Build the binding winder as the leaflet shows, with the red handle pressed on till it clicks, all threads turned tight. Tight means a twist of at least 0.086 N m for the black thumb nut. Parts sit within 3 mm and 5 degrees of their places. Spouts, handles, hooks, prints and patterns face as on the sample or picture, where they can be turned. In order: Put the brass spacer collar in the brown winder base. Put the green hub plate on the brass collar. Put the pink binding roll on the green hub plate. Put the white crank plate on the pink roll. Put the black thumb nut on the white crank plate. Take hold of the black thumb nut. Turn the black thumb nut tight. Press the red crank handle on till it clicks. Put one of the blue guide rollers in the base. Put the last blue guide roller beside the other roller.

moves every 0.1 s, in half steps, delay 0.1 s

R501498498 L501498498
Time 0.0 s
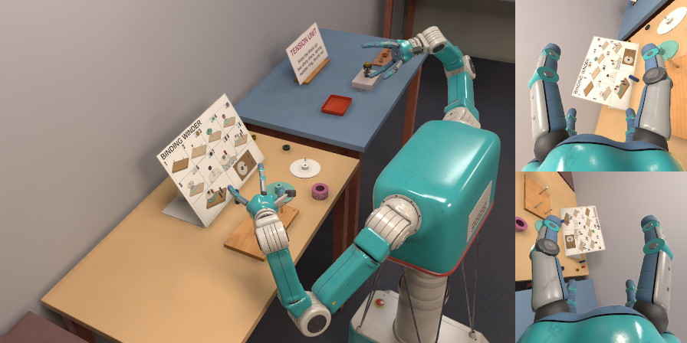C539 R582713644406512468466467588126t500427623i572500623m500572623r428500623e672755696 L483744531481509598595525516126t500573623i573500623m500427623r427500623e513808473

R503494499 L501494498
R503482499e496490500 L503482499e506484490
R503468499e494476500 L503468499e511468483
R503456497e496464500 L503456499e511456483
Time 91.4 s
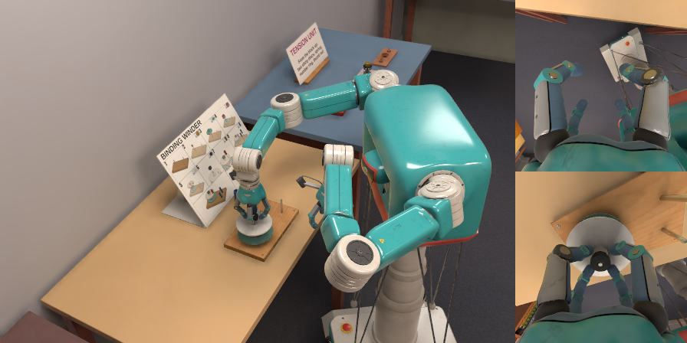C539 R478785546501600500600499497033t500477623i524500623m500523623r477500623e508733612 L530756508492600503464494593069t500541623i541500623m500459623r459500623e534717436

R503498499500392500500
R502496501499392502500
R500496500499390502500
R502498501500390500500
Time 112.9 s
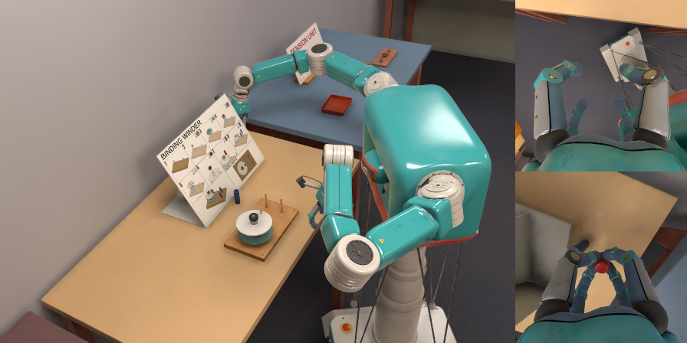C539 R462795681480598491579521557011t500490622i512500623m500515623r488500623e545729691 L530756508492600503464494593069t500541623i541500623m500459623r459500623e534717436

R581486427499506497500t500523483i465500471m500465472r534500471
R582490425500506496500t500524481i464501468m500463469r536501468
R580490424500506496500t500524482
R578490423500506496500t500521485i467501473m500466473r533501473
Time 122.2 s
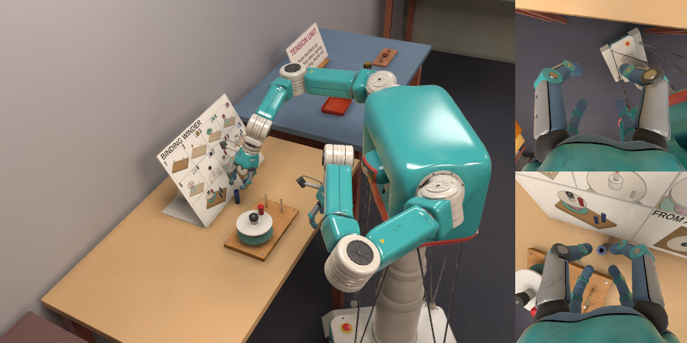C539 R466787590463592489578537550038t500474623i525500623m500525623r475500623e517733661 L530756508492600503464494593069t500541623i541500623m500459623r459500623e534717436

R485526494t500505500i495500500r505500500
R489534496i495500500m500495500r505500500
R496532499t500505500i495500500m500494500r505500500
R500530500t500505500i495500500m500494500r505500500
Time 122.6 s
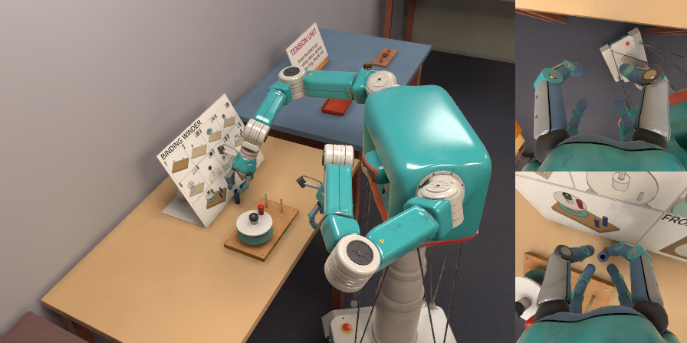C539 R464792589463592490579537549029t500479623i521500623m500521623r479500623e516736659 L530756508492600503464494593069t500541623i541500623m500459623r459500623e534717436

R502526501t500505500i495500500m500494500r505500500
R503516499t500505500i494500500m500494500r505500500
Rt500505500i494500500m500494500r505500500
Rt500499500i494500500m500499500r506500500
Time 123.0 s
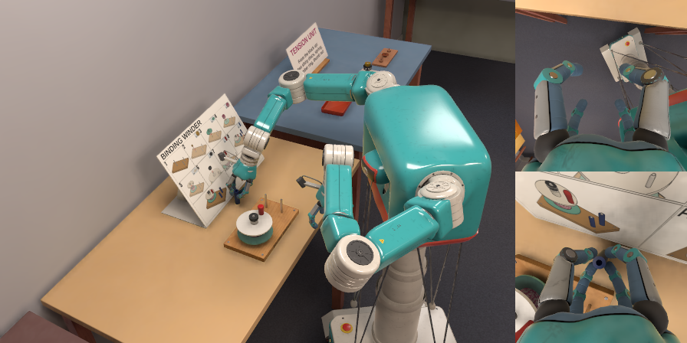C539 R464798589463592490579537549017t500484623i516500623m500515624r484500623e516739659 L530756508492600503464494593069t500541623i541500623m500459623r459500623e534717436

Rt500499499i494500499m500500499r501500499
Rt500506498i495500497m500493497r505500497
Rt500510496i491500494m500488494r510500494
Ri490500494m500487494r512500494
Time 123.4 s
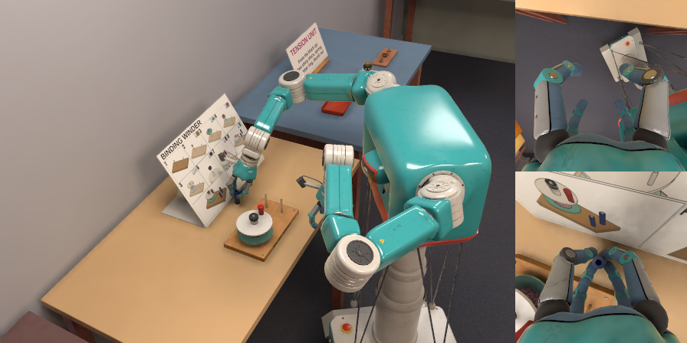C539 R464798589463592490579537549017t500484623i513500624m500514624r485500624e516739659 L530756508492600503464494593069t500541623i541500623m500459623r459500623e534717436

hold
hold
R502478501
R505456498501500498500m500489495
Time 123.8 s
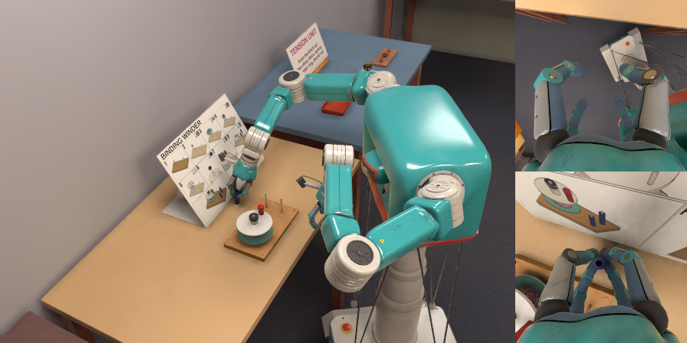C539 R464798589463592490579537549014t500486623i512500623m500513623r486500623e516739659 L530756508492600503464494593069t500541623i541500623m500459623r459500623e534717436

R519436490500500496500
R538430481500500496500
R559440470500500496500
R574454461500500496500e493472491
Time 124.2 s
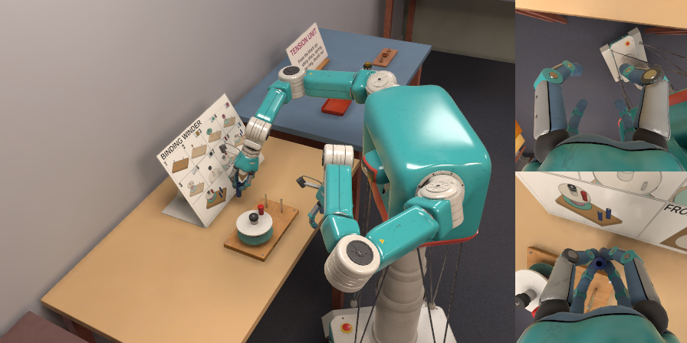C539 R468787587465593489579536549014t500486623i512500623m500513623r486500623e516734659 L530756508492600503464494593069t500541623i541500623m500459623r459500623e534717436

R576464459500500496500
R573468462501500496500
R557476471501500496500
R538482481
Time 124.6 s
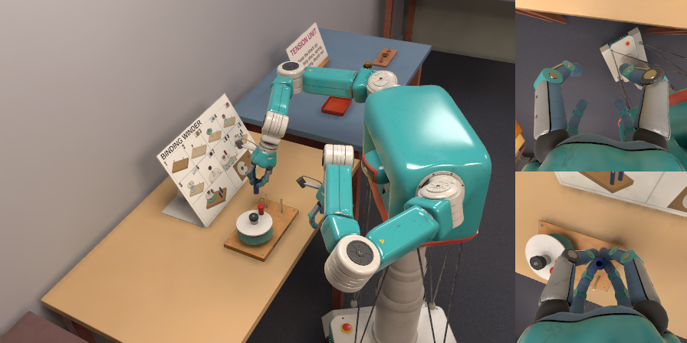C539 R483779579468594490580533549014t500486623i512500623m500513623r486500623e514729656 L530756508492600503464494593069t500541623i541500623m500459623r459500623e534717436

R519490490
hold
R503498499
hold
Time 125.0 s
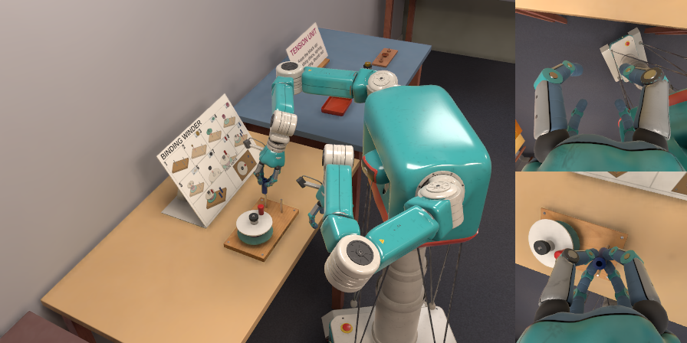C539 R488777577469594490581532549014t500486623i512500623m500513623r486500623e513728654 L530756508492600503464494593069t500541623i541500623m500459623r459500623e534717436

R502498501501500498500
R502502501502500494500
R500504500503500493500
R500506500505500493500
R500506500
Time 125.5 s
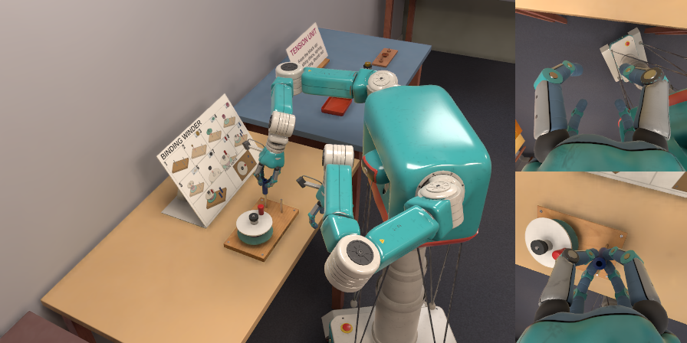C539 R488778577472596491582529550014t500486623i512500623m500513623r486500623e513728653 L530756508492600503464494593069t500541623i541500623m500459623r459500623e534717436

R502506501
R502506501
R502508501m499488494
R503508499
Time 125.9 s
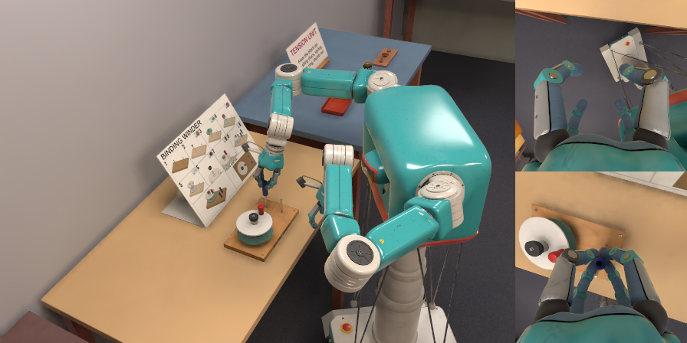C539 R488780577473596493582527550014t500486623i512500623m500513623r486500623e513729653 L530756508492600503464494593069t500541623i541500623m500459623r459500623e534717436

hold
R502498501
hold
hold
R502516501
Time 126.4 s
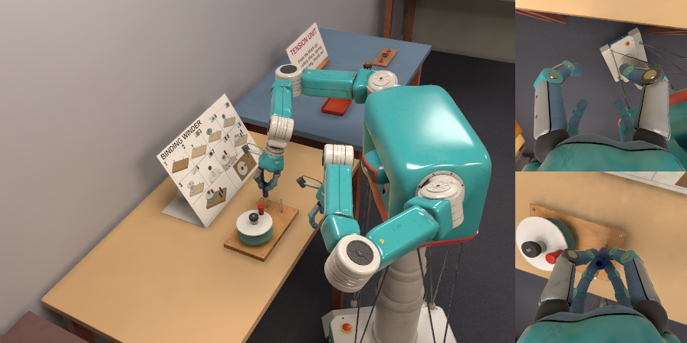C539 R488781577473596493582527550014t500486623i512500623m500513623r486500623e513730653 L530756508492600503464494593069t500541623i541500623m500459623r459500623e534717436

R502534501
R502544501
R501544498m499488494
R501536498m499488494
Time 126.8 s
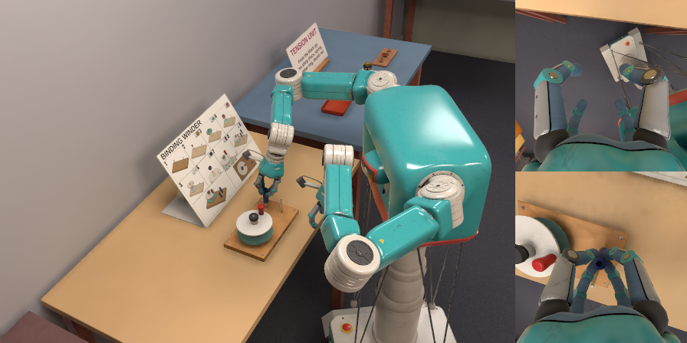C539 R488789577473596493582527550014t500486623i512500623m500513623r486500623e513733653 L530756508492600503464494593069t500541623i541500623m500459623r459500623e534717436

R503524499m499488494
R502512501m499488494
Rm499488494
R502498501m499488494
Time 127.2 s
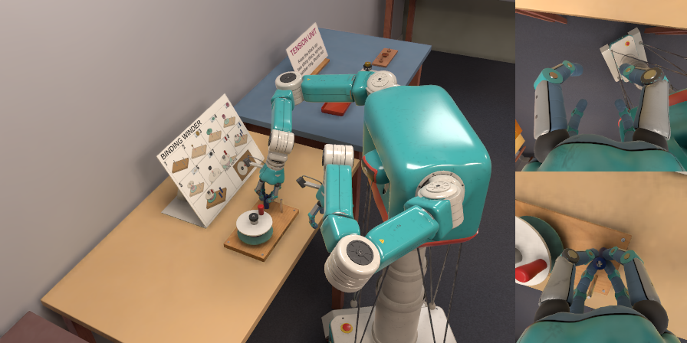C539 R488794577473596493582527550014t500486623i512500623m500513623r486500623e513737652 L530756508492600503464494593069t500541623i541500623m500459623r459500623e534717436

Rm498488494
Rt500505498i493500497m499491496r508500497
Rt500502499i498500499m500497499r503500499
R502498501t500499500i501500500m500501500r499500500
Rt500498500i502500500m500502500r498500500
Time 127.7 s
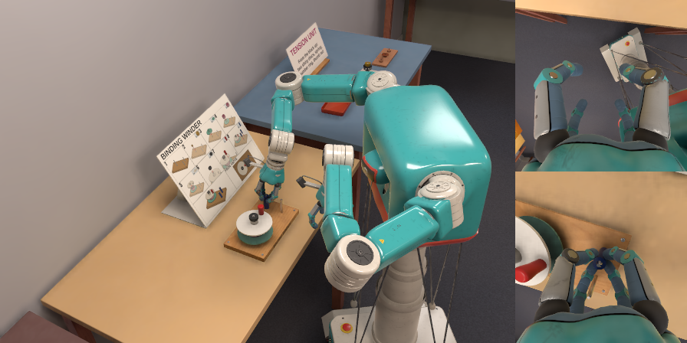C539 R488794577473596493582527550015t500485623i513500623m500513624r486500623e513737652 L530756508492600503464494593069t500541623i541500623m500459623r459500623e534717436

R502492501t500497500i503500500m500503500r497500500
R502474501t500496500i504500500m500504500r496500500
R501456498t500494500i508500500m500508500r493500500
R501452498
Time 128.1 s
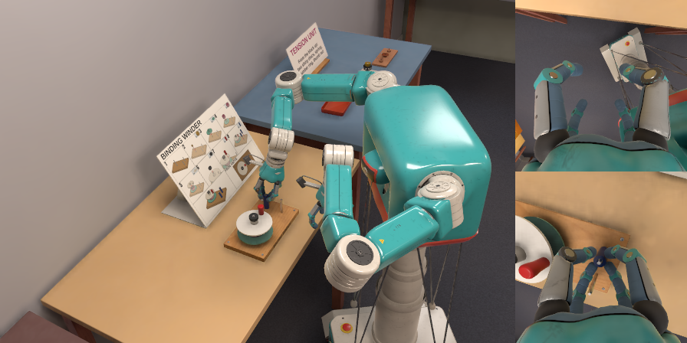C539 R488791577473596493582527550022t500481623i517500623m500517624r482500623e513736653 L530756508492600503464494593069t500541623i541500623m500459623r459500623e534717436

R502456501
R502472501
hold
Ri501500500
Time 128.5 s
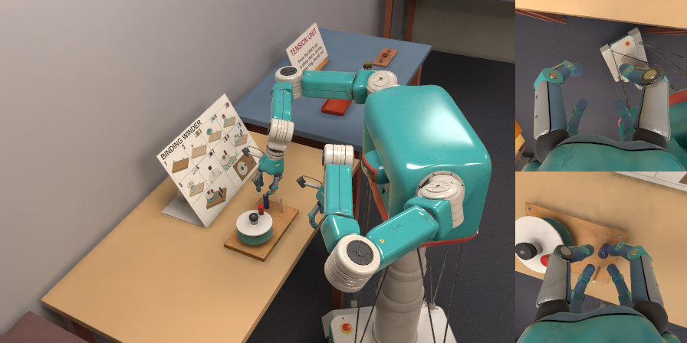C539 R488784577473596493582527550032t500477623i522500623m500523624r477500623e513732653 L530756508492600503464494593069t500541623i541500623m500459623r459500623e534717436

hold
R502498505t500497500i503500500m500503500r497500500
R503498525500498500500m500503499
R502498548500494500500
R504498577500490500500
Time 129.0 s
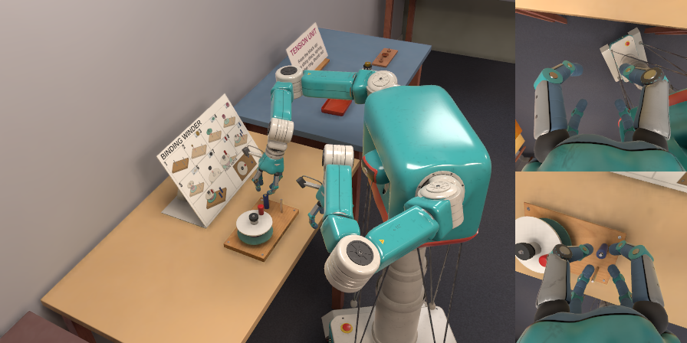C539 R488784579473596493582527551036t500475623i524500623m500525624r475500624e513732655 L530756508492600503464494593069t500541623i541500623m500459623r459500623e534717436

R504498598499488502500
R504498609499486502500e567478596
R503498611501486503500
R503496611501486503500
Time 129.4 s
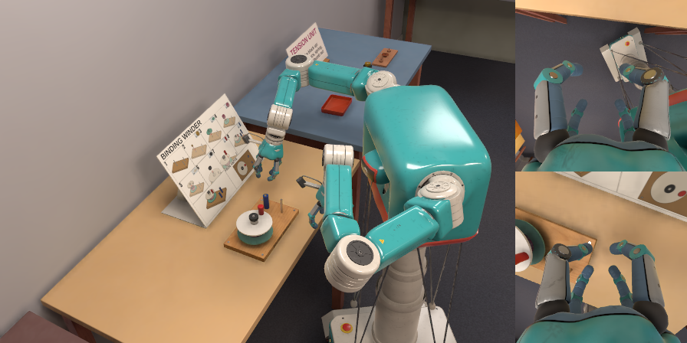C539 R488784598473596490577528558038t500474623i525500623m500526623r474500624e524729673 L530756508492600503464494593069t500541623i541500623m500459623r459500623e534717436

R504496609501486503500
R501494610501486503500
R499492610501486503500
R499492611502486505500
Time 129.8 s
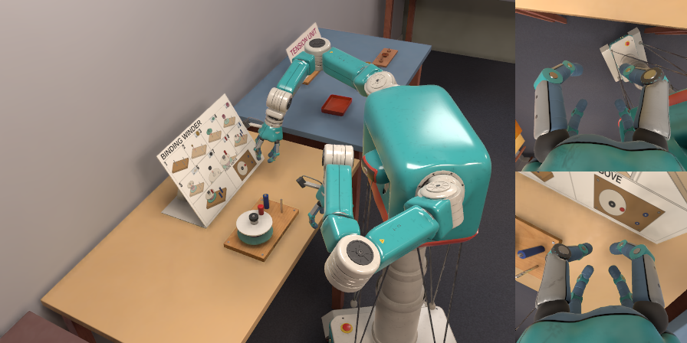C539 R488784622473595487570529565038t500474623i525500623m500526623r474500624e542723689 L530756508492600503464494593069t500541623i541500623m500459623r459500623e534717436

R497490611502488505500
R495488610500488504500
R491486608500486504500
R483488607502484505500
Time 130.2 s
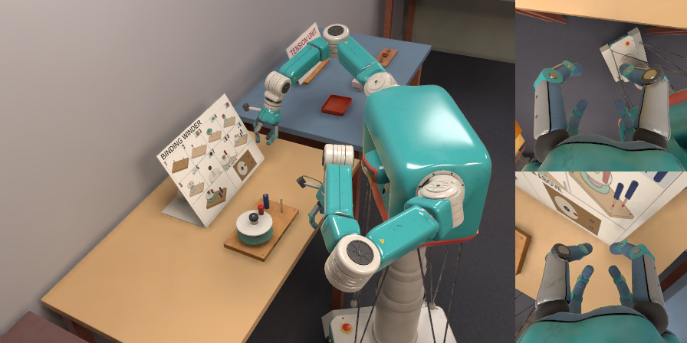C539 R487782645471595485563530572038t500474623i525500623m500526623r474500624e559716697 L530756508492600503464494593069t500541623i541500623m500459623r459500623e534717436

R470492602504484506500
R448502591504484506500
R430512573504482506500e460526493
R417524551504484506500e441536485
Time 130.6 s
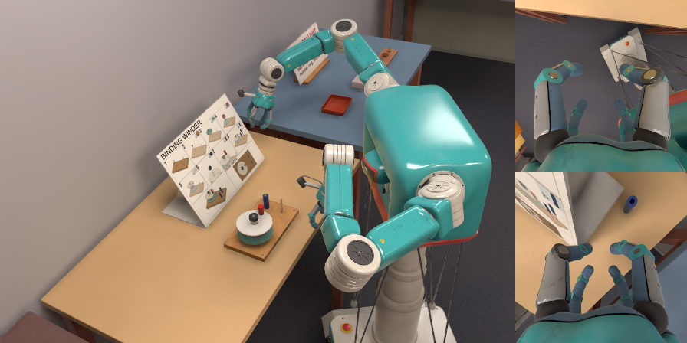C539 R480781667469594483553532579038t500474623i525500623m500526623r474500624e564715698 L531756508492600503464494593069t500541623i541500623m500459623r459500623e534717436

R413528530505488509500
R430524513504490506500
R452516502503494503500
R477506499
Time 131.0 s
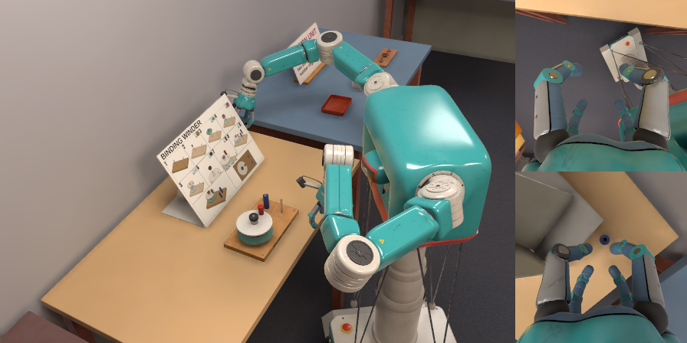C539 R462787674467593482543532584038t500474623i525500623m500526623r474500624e551723694 L530756508492600503464494593069t500541623i541500623m500459623r459500623e534717436

hold
hold
hold
hold
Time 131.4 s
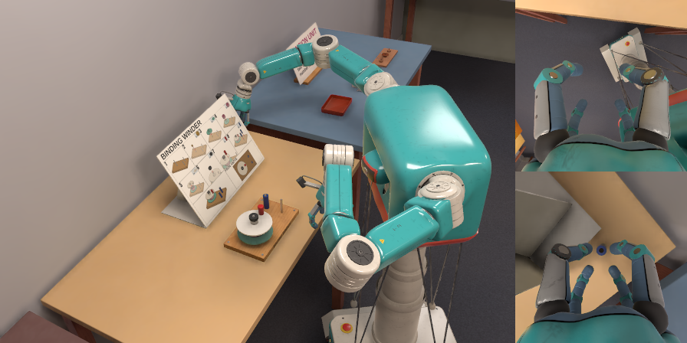C539 R459788674466593483543531585038t500474623i525500623m500526623r474500624e548725693 L530756508492600503464494593069t500541623i541500623m500459623r459500623e534717436

R493512497t500505500i495500500m500496500r505500500
R486526492t500506500r506500500
R488532493t500506500i494500500m500496501r506500500
R494530498t500506500i494500500m500495501r506500500
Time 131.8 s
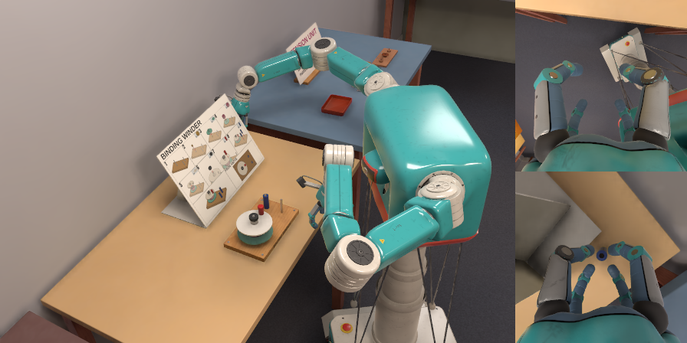C539 R457792673467593483543531585030t500479623i522500623m500523623r478500624e546727692 L530756508492600503464494593069t500541623i541500623m500459623r459500623e534717436

R501528498t500506500i494500500m500495500r506500500
R504526501t500506500i494500500m500493500r506500500
R502514501t500506499i494500499m500493499r507500499
Rt500506499i494500499m500494499r507500499
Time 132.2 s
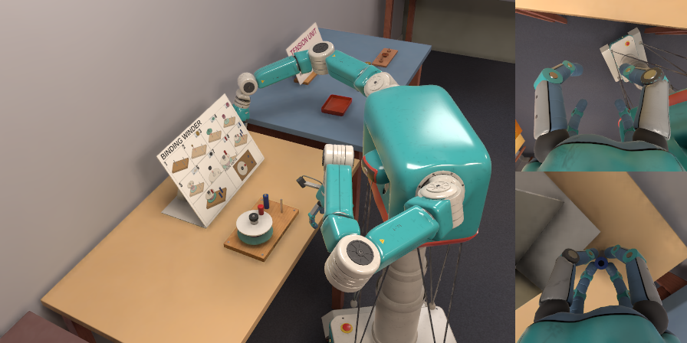C539 R457799673466593483543531585018t500486624i515500624m500517624r485500624e545730691 L530756508492600503464494593069t500541623i541500623m500459623r459500623e534717436

Rt500502499i498500499m500497499r503500499
Rt500505497i493500496m500492496r508500496
Rt500507496i489500494m500488494r512500494
Rr511500494
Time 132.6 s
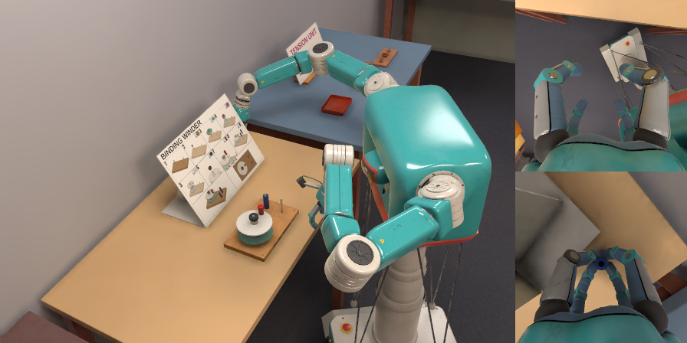C539 R457799673466593483543531585015t500488623i514500623m500516623r486500624e545730691 L530756508492600503464494593069t500541623i541500623m500459623r459500623e534717436

hold
hold
hold
R504476500500498500500
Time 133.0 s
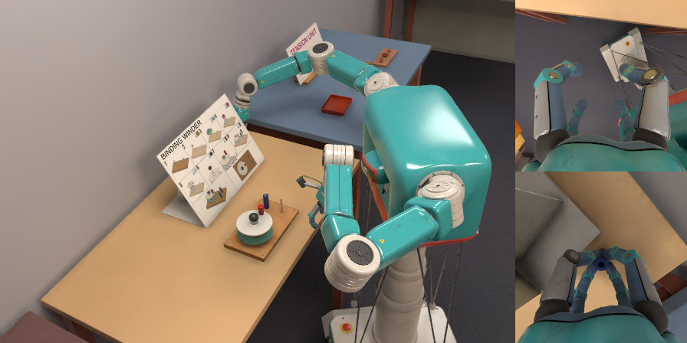C539 R457799673466593483543531585014t500488623i513500623m500515623r487500623e545730691 L530756508492600503464494593069t500541623i541500623m500459623r459500623e534717436

R512452503
R539440509503496499500
R570442513
R589446503501496498500
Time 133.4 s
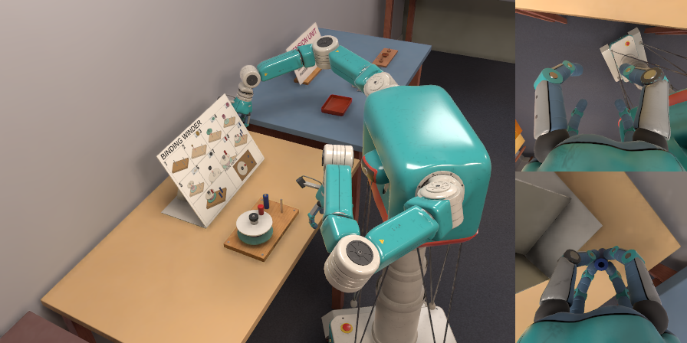C539 R462790674467593483541530586014t500488623i513500623m500515623r487500623e549726693 L530756508492600503464494593069t500541623i541500623m500459623r459500623e534717436

R593450483501496496500
R583462453501494496500
R569472429501494496500
R553484411502494494500
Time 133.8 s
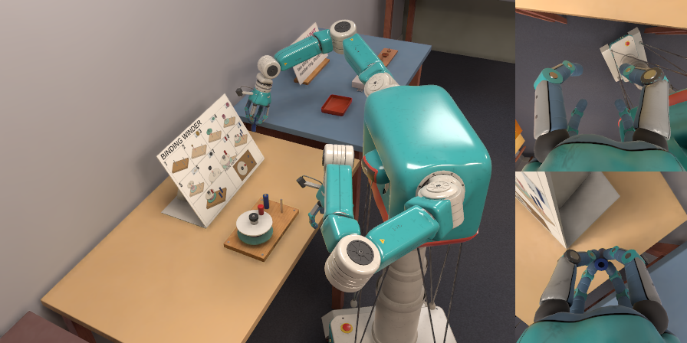C539 R481781669469594483538528588014t500488623i513500623m500515623r487500623e564714698 L530756508492600503464494593069t500541623i541500623m500459623r459500623e534717436

R537492401
R527496394501496496500
R523498393500496496500
R521498394500496496500e448516486
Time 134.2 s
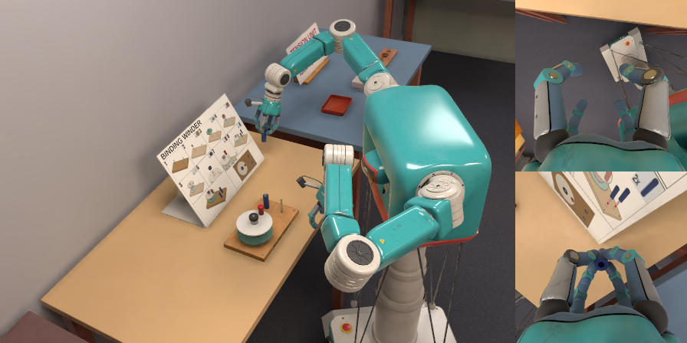C539 R489779647473595484536526589014t500488623i513500623m500515623r487500623e563714698 L530756508492600503464494593069t500541623i541500623m500459623r459500623e534717436

R521498394501496498500
R520496392501496498500
R517496393501496496500
R514496394
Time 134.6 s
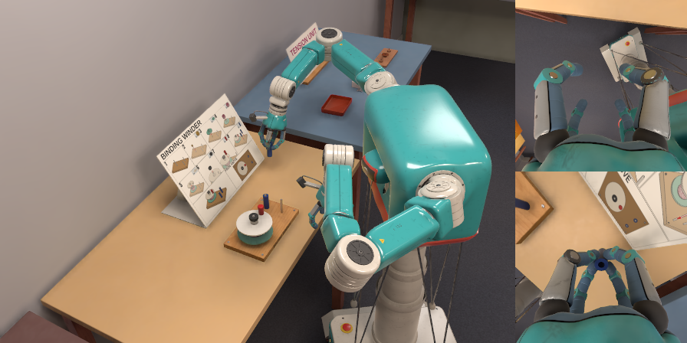C539 R493779624475595484534525591014t500488623i513500623m500515623r487500623e550718693 L530756508492600503464494593069t500541623i541500623m500459623r459500623e534717436

R515496392501496498500
R517494393501496498500e416518434
R515492392501496496500
R513492391
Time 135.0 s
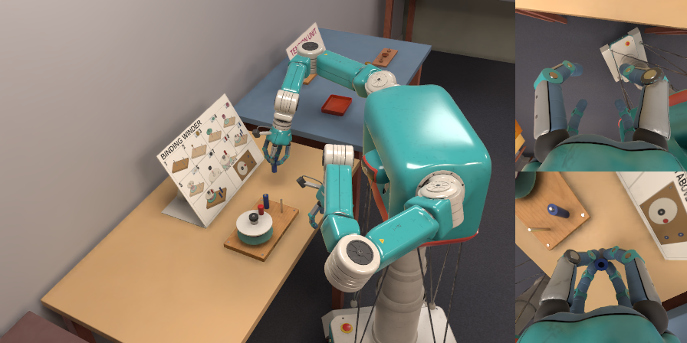C539 R497778602477596484532523592014t500488623i513500623m500515623r487500623e532724681 L530756508492600503464494593069t500541623i541500623m500459623r459500623e534717436

R513494393501496498500
R513494397501496498500
R513494404501496498500
R511494425501498498500
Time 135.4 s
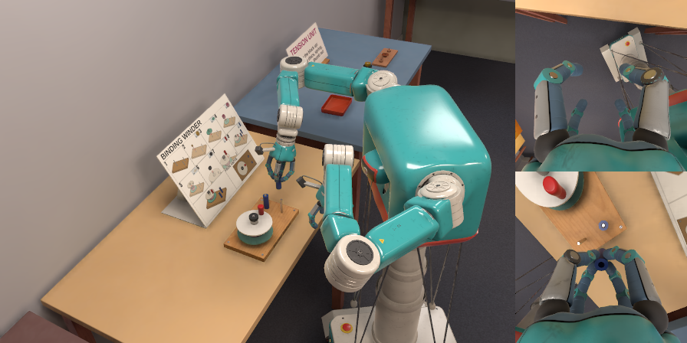C539 R499778579479597485530521593014t500488623i513500623m500515623r487500623e517727662 L530756508492600503464494593069t500541623i541500623m500459623r459500623e534717436

R507494449
R503496475
hold
R503498499
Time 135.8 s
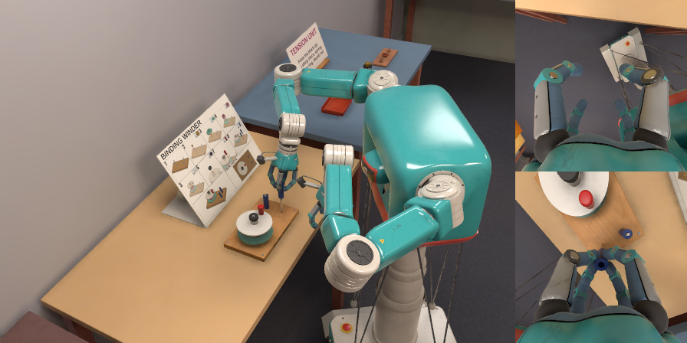C539 R500777569480597485530521593014t500488623i513500623m500515623r487500623e512727650 L530756508492600503464494593069t500541623i541500623m500459623r459500623e534717436

Ri491500496
hold
R502500501
R502504501
R502508501
R502508501
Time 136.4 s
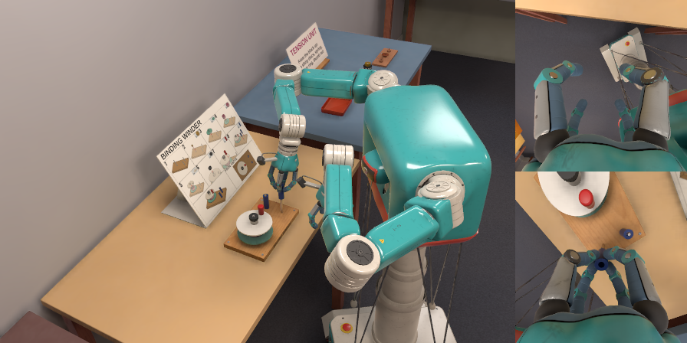C539 R501778569480597485530521593014t500488623i513500623m500515623r487500623e512728650 L530756508492600503464494593069t500541623i541500623m500459623r459500623e534717436

R502506501
R501506498
R501506498
R502506501
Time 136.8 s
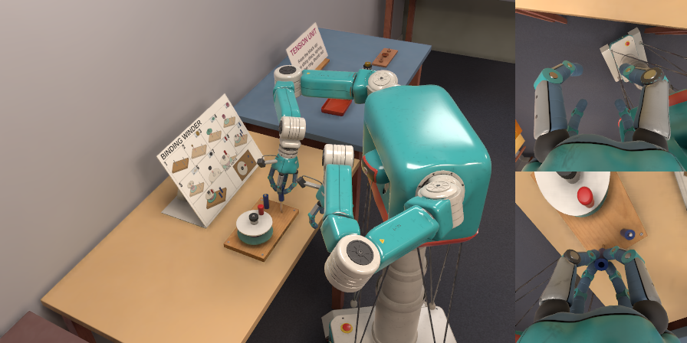C539 R501780569480597485530521593014t500488623i513500623m500515623r487500623e512729650 L530756508492600503464494593069t500541623i541500623m500459623r459500623e534717436

hold
R502500501
hold
hold
R502516501
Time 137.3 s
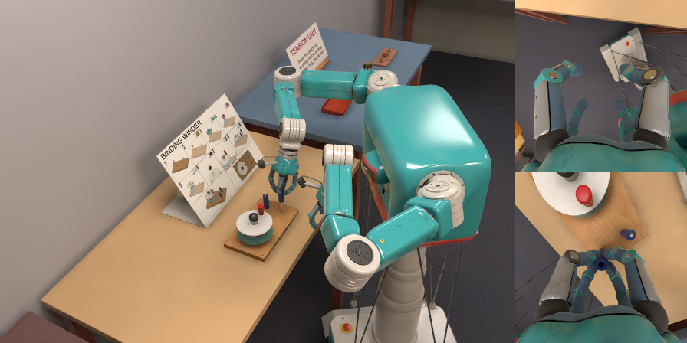C539 R501781569480597485530521593014t500488623i513500623m500515623r487500623e512730650 L530756508492600503464494593069t500541623i541500623m500459623r459500623e534717436

R502534501
R502544501
R503542499
R503536499
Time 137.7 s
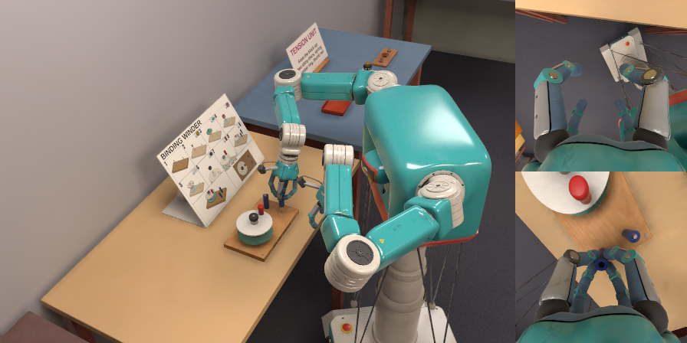C539 R501788569480597485530521593014t500488623i513500623m500515623r487500623e512734650 L530756508492600503464494593069t500541623i541500623m500459623r459500623e534717436

R502526501
R502512501
hold
hold
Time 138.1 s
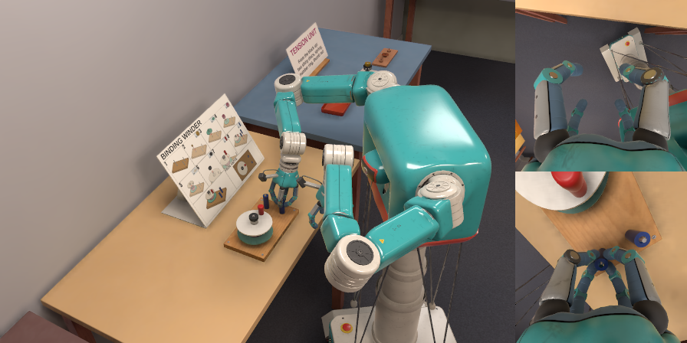C539 R501794569480597485530521593014t500488623i513500623m500515623r487500623e512738650 L530756508492600503464494593069t500541623i541500623m500459623r459500623e534717436

R502498501t500505498i493500497m501492496r508500496
Rt500502499i498500499m500497499r503500499
Rt500499500i501500500m500501500r499500500
R502492501t500498500i502500500m500502500r498500500
R502474501t500497500i503500500m500503500r497500500
R504454501t500496500i504500500m500504500r496500500e496466499
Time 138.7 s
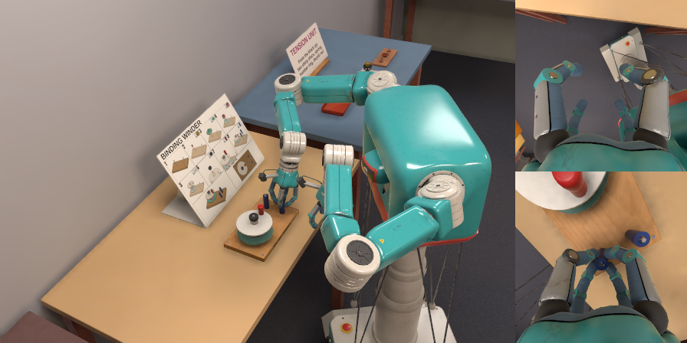C539 R501793569480597485530521593018t500486623i515500623m500517623r485500624e512737650 L530756508492600503464494593069t500541623i541500623m500459623r459500623e534717436

R520436510t500488500i512500500m500511500r488500500
R537426521t500481500i519500500m500519500r481500500
R554426532t500482500i517500500r482500500
R564430539
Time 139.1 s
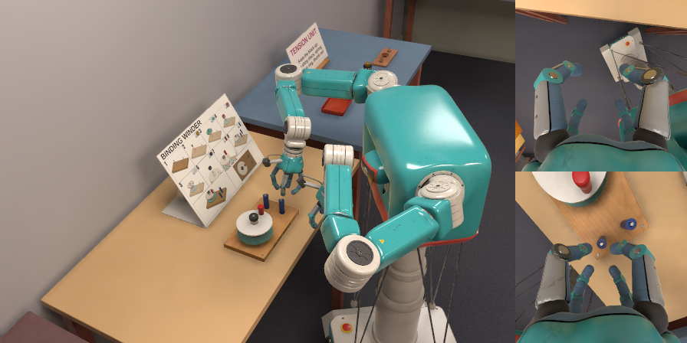C539 R506780573480597485530521593046t500471623i529500623m500530624r472500624e512729652 L530756508492600503464494593069t500541623i541500623m500459623r459500623e534717436

R566436539
R563442536
R549454528
R533468520i501500500
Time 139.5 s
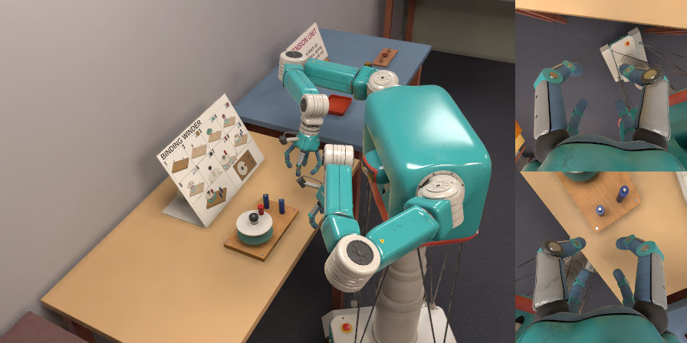C539 R519767581480597484530521593061t500463623i536500623m500537623r463500624e516720659 L530756508492600503464494593069t500541623i541500623m500459623r459500623e534717436

R516484509
R506494502
hold
hold
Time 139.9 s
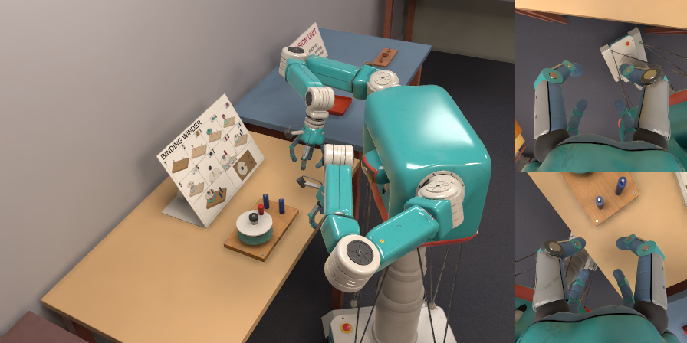C539 R522764583480597485530521593061t500463623i537500623m500537623r463500624e517717661 L530756508492600503464494593069t500541623i541500623m500459623r459500623e534717436

hold
hold
hold
hold
